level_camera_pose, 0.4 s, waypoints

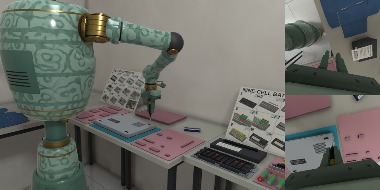R 49 383 1284, 1 100 1, 73 0 -68, 12. L -639 307 1477, 0 100 1, -25 -1 97, 22. Base. Camera 506, 0 22 97, 100 -1 0
R512596571501600501573500432012 L340577619500600501475499597022 B500500500

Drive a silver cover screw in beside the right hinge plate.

R512596571500600501600500490000
